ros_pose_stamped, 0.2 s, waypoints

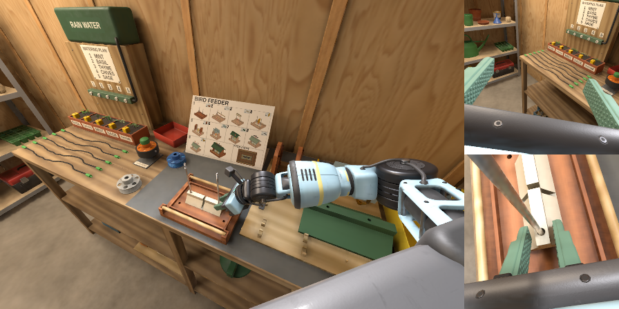R 492 -96 60, 45 51 -73, 76 -66 0, 28. L 285 556 436, 98 19 -9, 17 -97 -17, 110. Base. Head -16 38. Camera 99 -24 592, 76 -22 -62, -28 -96 0
right_pose: {position: {x: 0.4921, y: -0.0956, z: 0.0600}, orientation: {x: -0.847, y: -0.387, z: -0.333, w: 0.151}}
right_gripper: {position: 0.0276}
left_pose: {position: {x: 0.2852, y: 0.5562, z: 0.4356}, orientation: {x: -0.738, y: -0.008, z: -0.665, w: 0.119}}
left_gripper: {position: 0.1100}
base: {forward: 0.0000, left: 0.0000, turn_left: 0.000}
head: {pan: -0.286, tilt: 0.664}

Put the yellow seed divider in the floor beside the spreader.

right_pose: {position: {x: 0.4869, y: -0.1025, z: 0.0759}, orientation: {x: -0.847, y: -0.386, z: -0.333, w: 0.151}}
left_pose: {position: {x: 0.2849, y: 0.5561, z: 0.4358}, orientation: {x: -0.738, y: -0.008, z: -0.665, w: 0.119}}
base: {forward: 0.0001, left: 0.0001, turn_left: 0.000}
